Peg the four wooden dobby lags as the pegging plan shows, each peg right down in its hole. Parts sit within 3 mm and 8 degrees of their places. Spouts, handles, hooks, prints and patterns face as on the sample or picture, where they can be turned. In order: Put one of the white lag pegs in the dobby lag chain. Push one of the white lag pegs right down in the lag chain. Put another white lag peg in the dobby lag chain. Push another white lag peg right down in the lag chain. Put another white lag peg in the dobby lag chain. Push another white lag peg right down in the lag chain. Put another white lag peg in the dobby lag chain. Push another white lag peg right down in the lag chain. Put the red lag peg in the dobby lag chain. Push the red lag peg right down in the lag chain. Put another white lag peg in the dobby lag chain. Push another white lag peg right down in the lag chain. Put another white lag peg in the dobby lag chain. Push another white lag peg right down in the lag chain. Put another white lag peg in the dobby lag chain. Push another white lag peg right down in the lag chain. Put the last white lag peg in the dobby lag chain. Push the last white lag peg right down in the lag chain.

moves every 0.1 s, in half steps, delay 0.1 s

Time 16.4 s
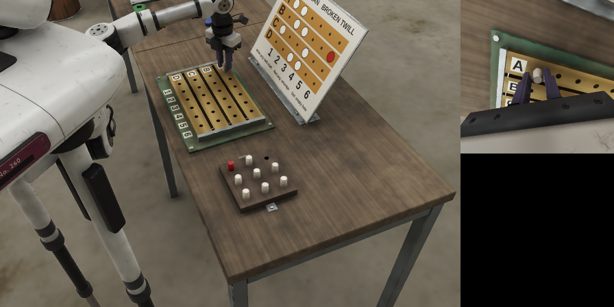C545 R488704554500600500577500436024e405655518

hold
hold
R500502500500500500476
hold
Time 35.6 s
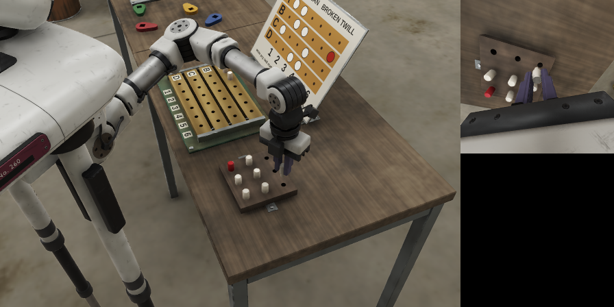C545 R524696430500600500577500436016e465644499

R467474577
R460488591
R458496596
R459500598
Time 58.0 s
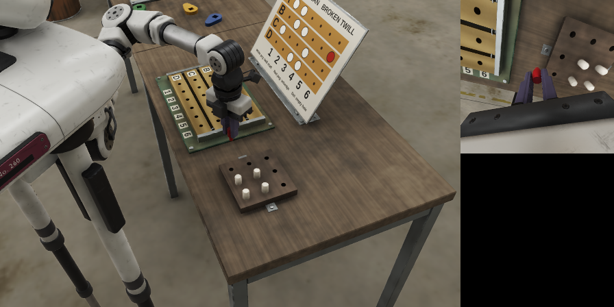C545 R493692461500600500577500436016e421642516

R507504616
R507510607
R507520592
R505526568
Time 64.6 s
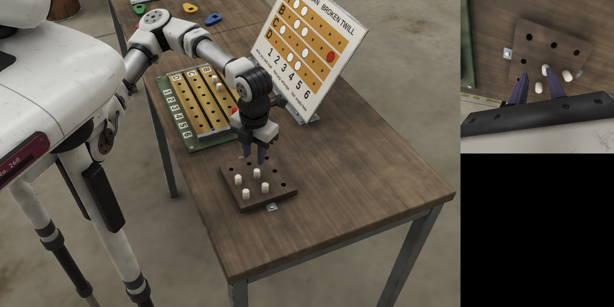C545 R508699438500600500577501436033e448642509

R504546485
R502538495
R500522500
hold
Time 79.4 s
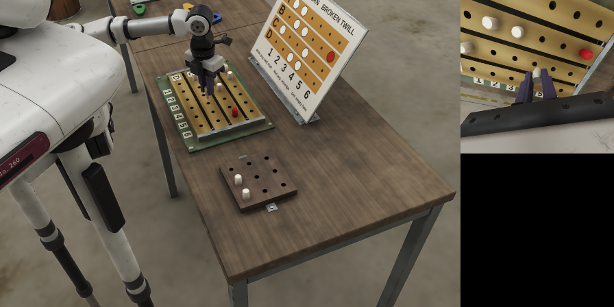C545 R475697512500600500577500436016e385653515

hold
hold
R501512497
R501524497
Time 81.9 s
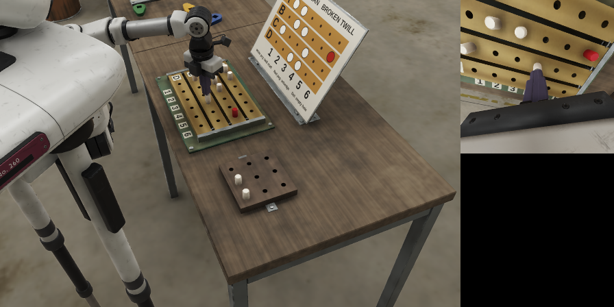C545 R475698512500600500577500436000e384653514

R500504500
R500512500
R500522500
R500528500
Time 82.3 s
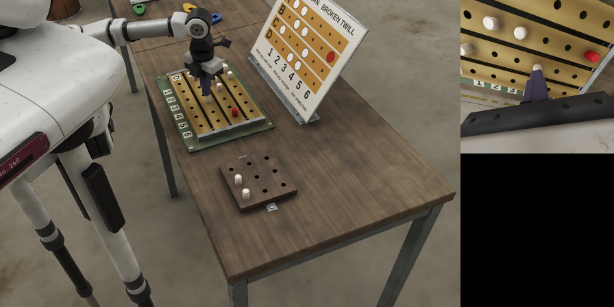C545 R475699512500600500577500436000e384653514

R500536500
R500550500
R500556500
R500546500
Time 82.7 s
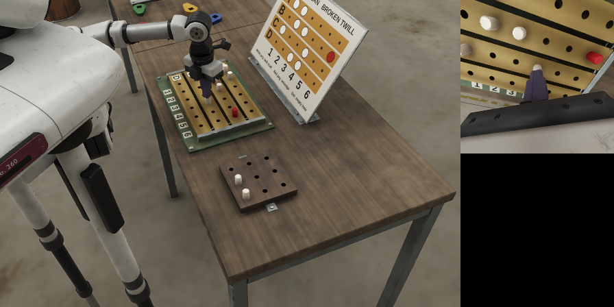C545 R475701512501600501577500436000e384654514

R500534500
R500514500
R500504500
R500502500
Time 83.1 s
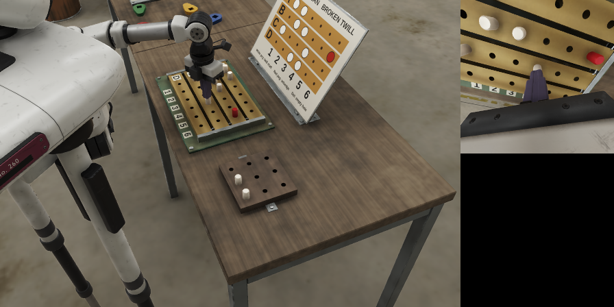C545 R475701512500600501577500436000e384654514

hold
hold
R499490498
R501478493
R507470473
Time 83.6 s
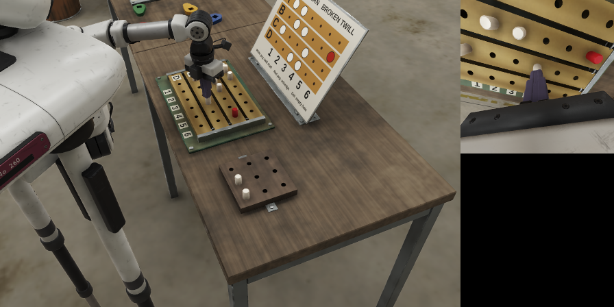C545 R475701512500600500577500436000e384654514

R514472450500500500533
R521484426
R526496411e542494510
R527500404
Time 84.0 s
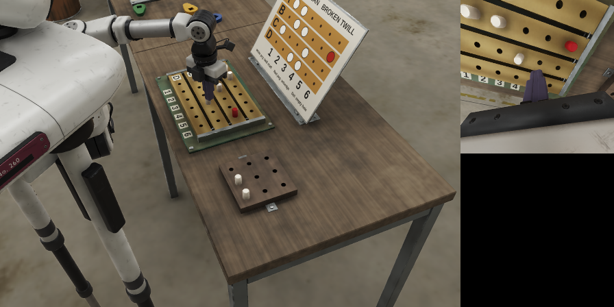C545 R478696500500600500577500436000e388650515

R526498402
R526498402
R528500402
R528502402
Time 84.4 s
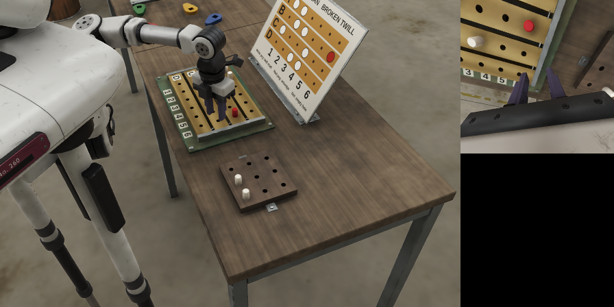C545 R483695479500600501577500436033e399648517

R528500402
R526500402
R526500402
R528500402
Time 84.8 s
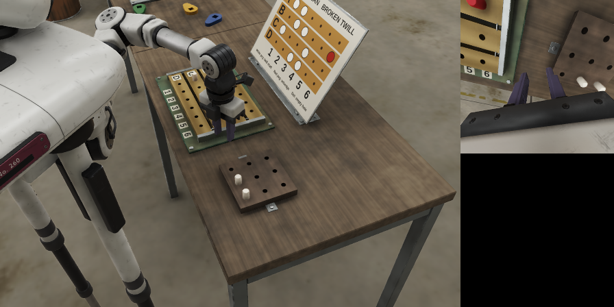C545 R489695458500600501577500436033e417643517

R529500403
R527510409
R522524418
R516540442
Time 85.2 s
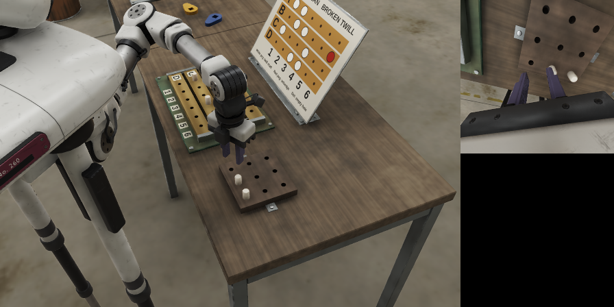C545 R494696440500600500577500436033e438639512

R510548465
R504546485
R500538496
R500522500
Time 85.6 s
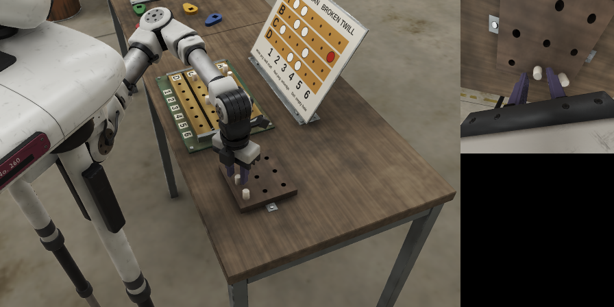C545 R496706431500600500577500436033e448641508

hold
hold
hold
R500500500500500500467
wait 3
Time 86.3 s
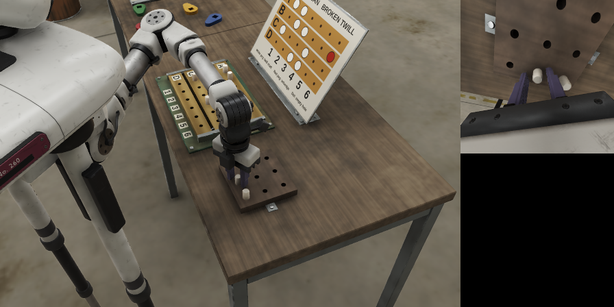C545 R496708431500600500577500436033e448642508

hold
hold
R500492500
R500478500
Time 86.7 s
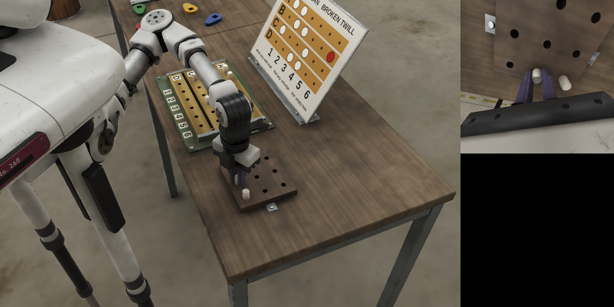C545 R496708431500600500577500436016e448642508

R499462503
R498450505
R494446516
R486450533
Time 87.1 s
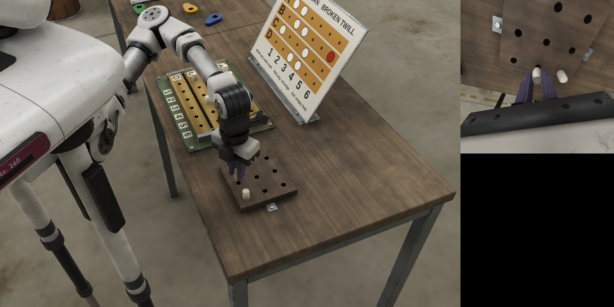C545 R496702431500600500577500436016e447639508

R475460555
R465474577
R459488589
R457496594
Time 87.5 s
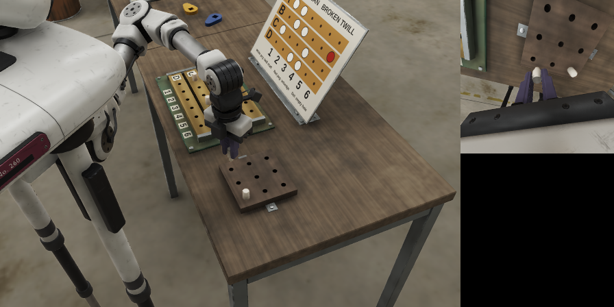C545 R491692442501600500577499436016e433638513

R455500595
R457502594
R457502594
R458502596
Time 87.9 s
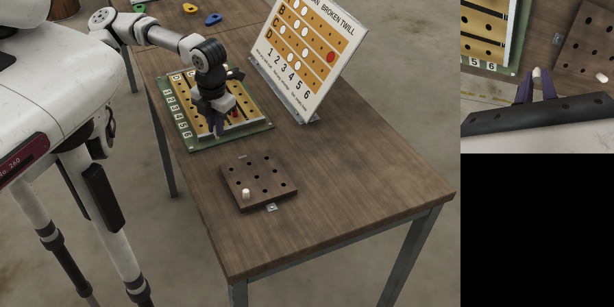C545 R482691463501600499577499436016e409644517

R458500596e406506486
R457500594e409488478
R457500594e417494476
R457502594
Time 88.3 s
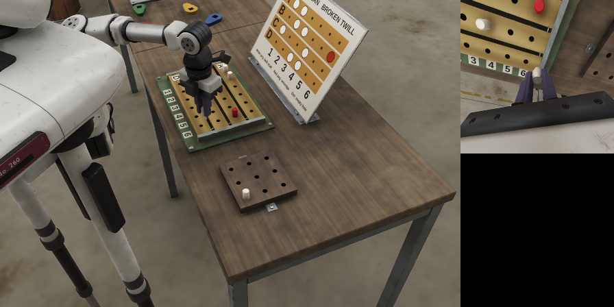C545 R473692483500600500577499436016e388646515

R460502595
R459502593e444482473
R459508589e453476473
R462518581
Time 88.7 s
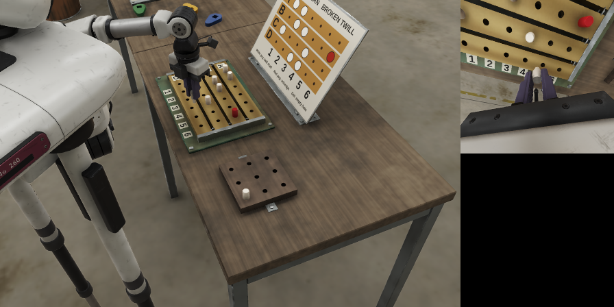C545 R465692504500600500577500436016e374647510

R474526563
R483528541
R491520519
R497508508
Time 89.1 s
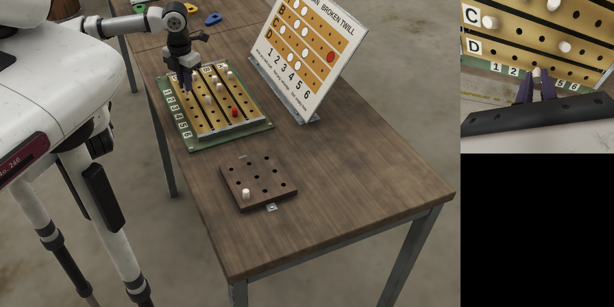C545 R459697517500600500577500436016e368649507

hold
hold
hold
R501514497
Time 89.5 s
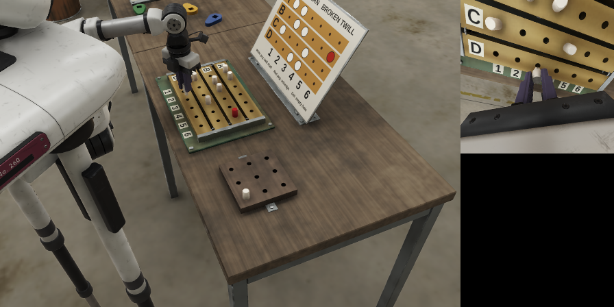C545 R458698519500600500577500436016e368650507

R501526497
R500526500
R500520500
R500522500
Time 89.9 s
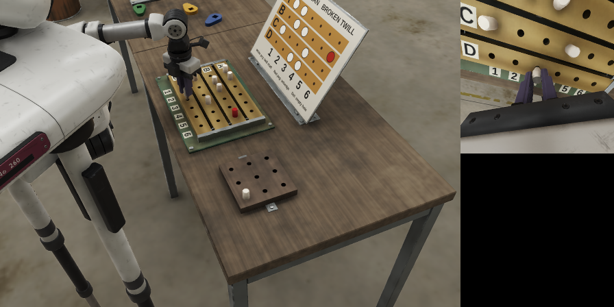C545 R458702518500600500577500436016e368651507

R500528500
R500540500
R500540500
R500526500
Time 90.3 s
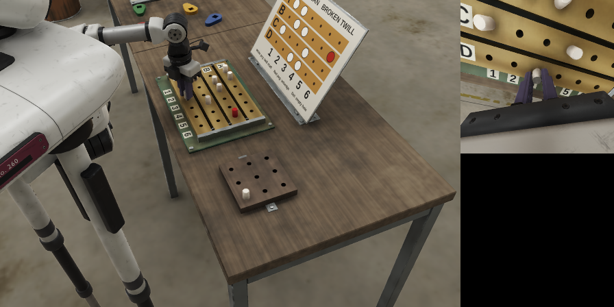C545 R458705518501600501577500436017e368653507

R500506500
R500502500
hold
hold
R500502500498502501510
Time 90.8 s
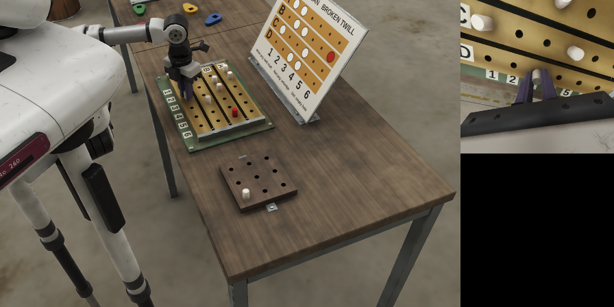C545 R458705518500600500577500436016e368653507

R500502500498502501508
hold
R500502500500500500500
hold
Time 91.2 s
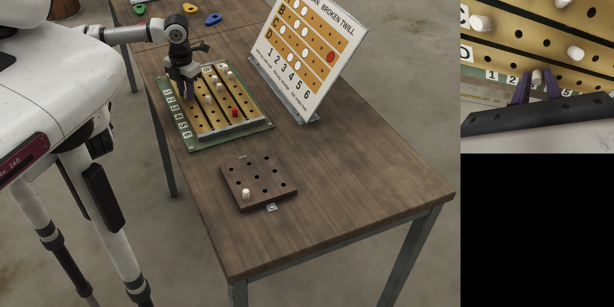C545 R458706518500600500577500436026e368653507

hold
R500484500
R498456501
R498450501500500500476
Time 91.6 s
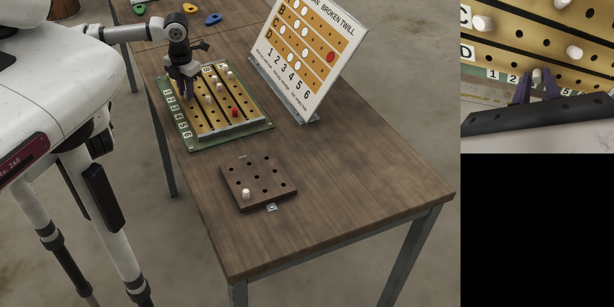C545 R458703518500600500577500436024e368653507

R500472500
hold
hold
R500506500
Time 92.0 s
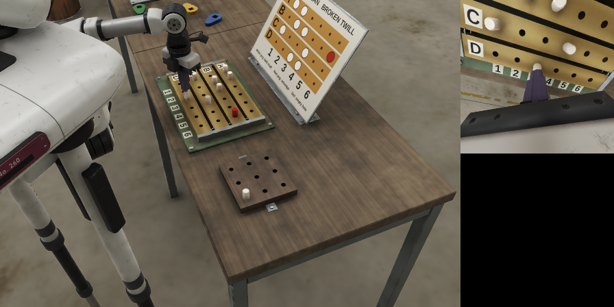C545 R458698518500600500577500436000e368649507

R500514500
R500522500
R500526500
R500538500
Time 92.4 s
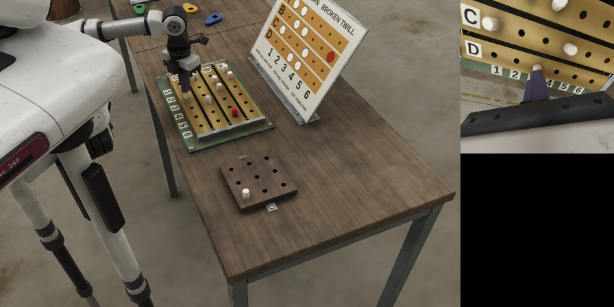C545 R458699518501600500577500436000e368650507

R500550500
R498554501
R498548501
R498534501
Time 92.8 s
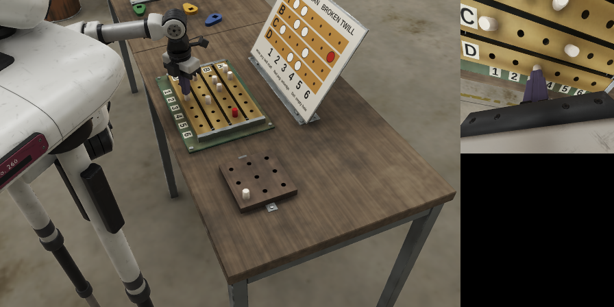C545 R458701518501600501577500436000e368652507

R498514501
R498504501
R498502501
hold
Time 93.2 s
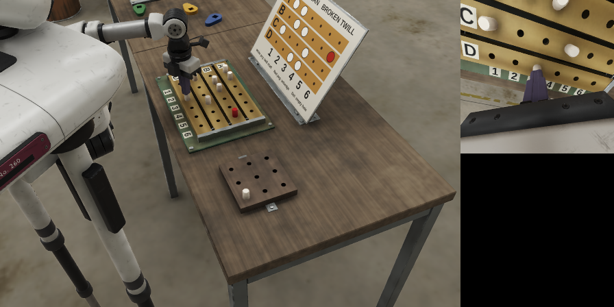C545 R458701518500600500577500436000e368651507

hold
R499490498
R502478495
R513470474
R522472452501500502533
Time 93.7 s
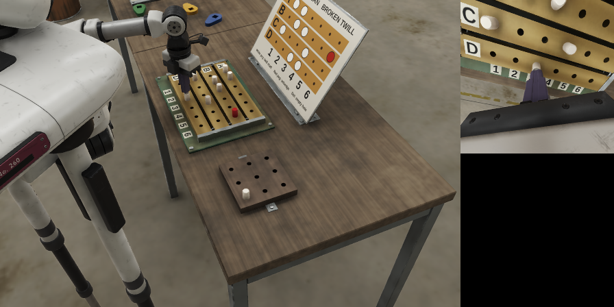C545 R458698517500600500577500436000e368650507

R531484429
R537494413500500500500
R540500405
R543500406
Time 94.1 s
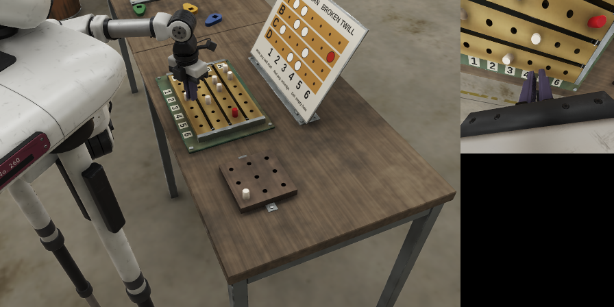C545 R465695501500600500577501436014e374646509

R545500405
R542500404
R542500404
R542500404
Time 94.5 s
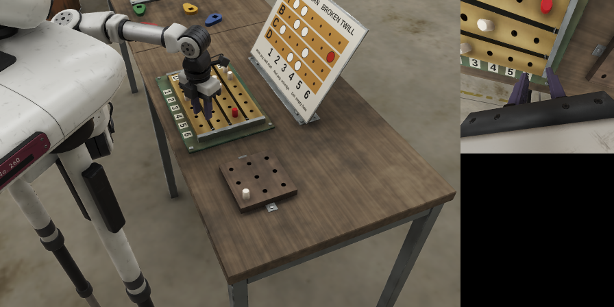C545 R473695483500600500577501436033e388642513

R543500406
R543500406
R541500407
R542500404
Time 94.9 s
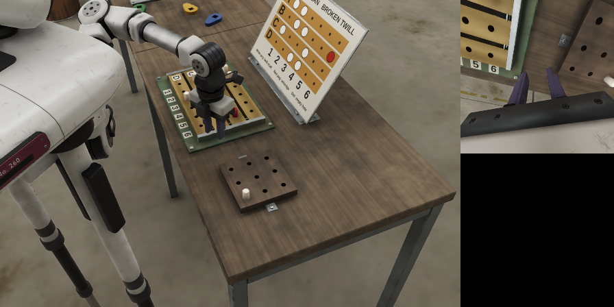C545 R483695460500600500577500436033e408636515

R542500404
R543500406
R543500406e616498469
R543502406e617518467
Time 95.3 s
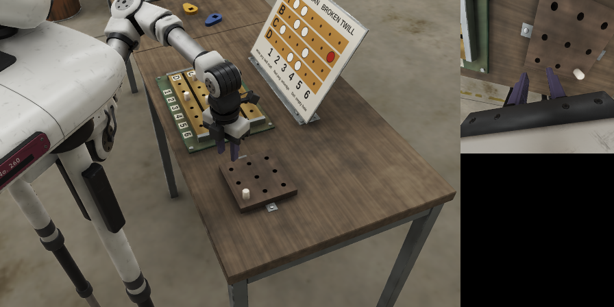C545 R491695442500600500577500436033e432631511

R539512412e607516460
R535524423e590508457
R525538445e566510466
R514548467
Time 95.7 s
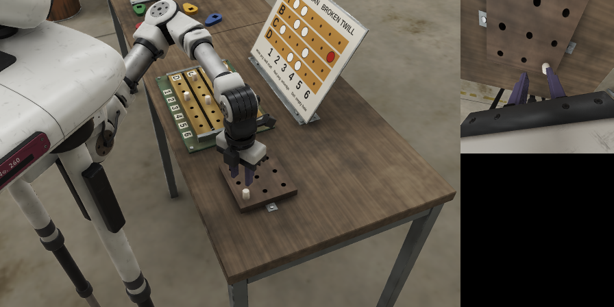C545 R499699421500600500577500436033e455633502

R505546487
R501538497
R500522500
hold
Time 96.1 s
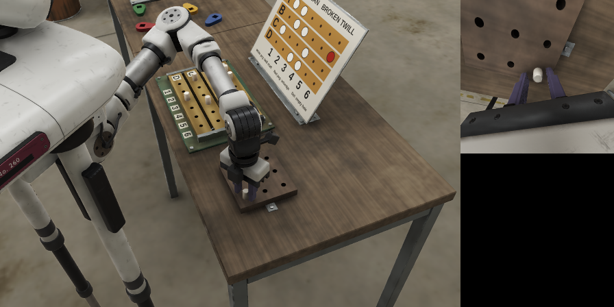C545 R500708419500600500577500436033e461637500

R500500500
hold
R500500500500500500467
hold
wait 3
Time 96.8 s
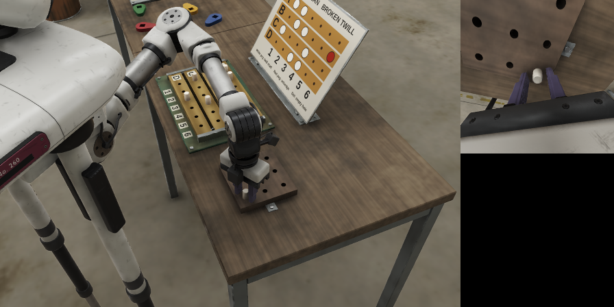C545 R500708418500600500577500436033e461637500

hold
R500498500
R500486500
R501470502
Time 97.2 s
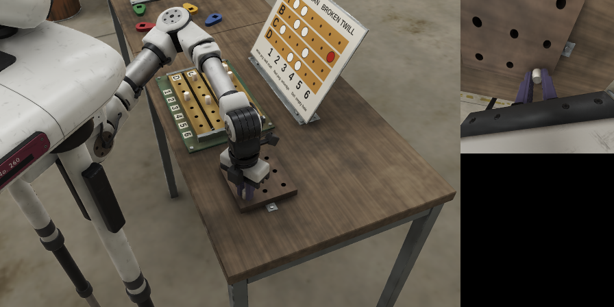C545 R500708418500600500577500436016e461637500

R499454503
R495446509
R489448525
R482454543
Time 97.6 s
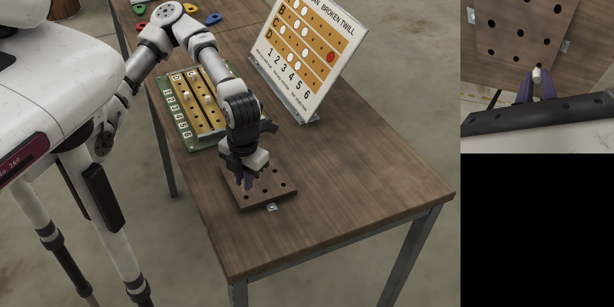C545 R500698420500600500577500436016e458634500

R469468567
R462480585
R457492594
R456498597
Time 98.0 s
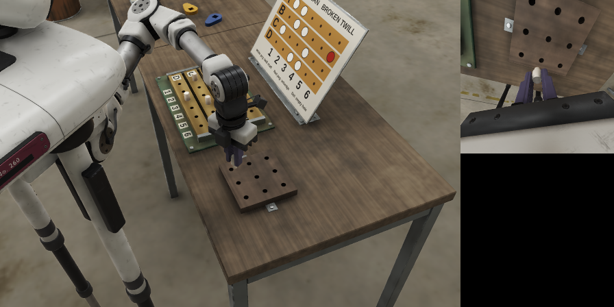C545 R494691435500600499577499436016e443633508

R456502597
R456502597
R456502597
R456500597
